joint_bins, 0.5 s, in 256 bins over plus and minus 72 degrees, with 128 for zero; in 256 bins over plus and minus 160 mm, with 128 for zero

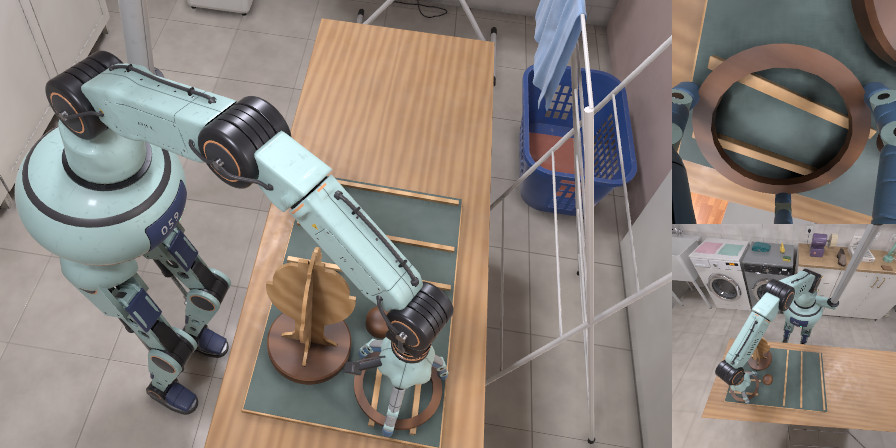R joints 15 59 54 2 61 -113, 636 -177 888, 0 1 -100, -12 99 1, 142, tips 0 -83 145, 70 40 147, -70 39 147. Torso joints 301. Base. Camera 658 -655 1977, -18 56 -81, 93 37 5

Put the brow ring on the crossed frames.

127 122 123 128 139 129 236 128 128 128 128 128 128 128 128 128 128 128 128 128
